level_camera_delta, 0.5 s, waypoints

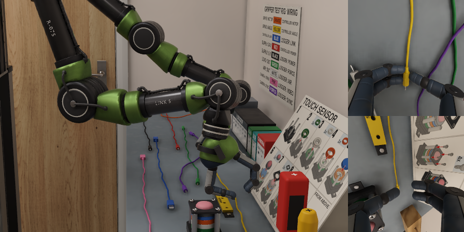R 161 444 1081, 49 86 -14, 87 -48 7, 21, tips 0 -20 129, 12 18 131, -12 19 130. L 146 528 1600, 1 100 0, -99 1 17, 8, tips 0 14 127, 12 -10 130, -12 -12 130. Base. Camera 527, 0 23 97, 100 -1 0

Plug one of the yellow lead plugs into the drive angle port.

R500501506500500500501t500500501i500500500m500500500 L499506500499500497492t500489495i500508496m500509496 B500500500
